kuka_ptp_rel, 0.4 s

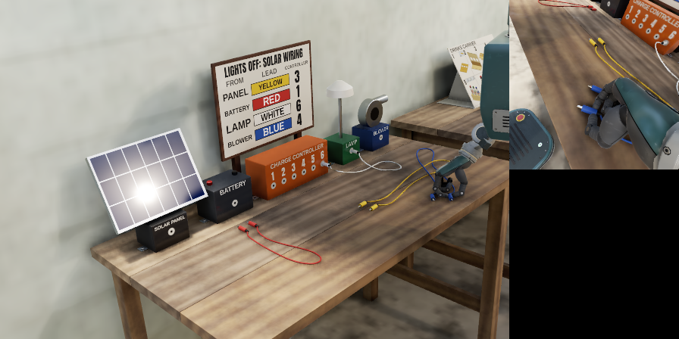R joints 25 87 -92 118 94 7 -17, 252 -246 -3, -13 32 -94, 92 40 1, 2, tips 18 33 106, 19 57 107, 7 44 74, -10 41 65, -21 39 59. Torso joints 770. Base. Camera -142 1358 770, 53 -76 -37, -84 -54 -8

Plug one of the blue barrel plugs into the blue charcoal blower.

PTP_REL {A1 1.98, A2 5.00, A3 1.95, A4 3.59, A5 2.60, A6 -3.21, A7 0.38}
GRIP(0.0)
SET_thumb({thumb_x -0.2, thumb_y -0.6, thumb_z 0.6})
SET_index({index_x -0.8, index_y 0.1, index_z 0.7})
SET_middle({middle_x 0.1, middle_y 0.1, middle_z -3.6})
SET_ring({ring_x 0.0, ring_y 0.0, ring_z -2.6})
SET_little({little_x 0.6, little_y 1.0, little_z -3.4})
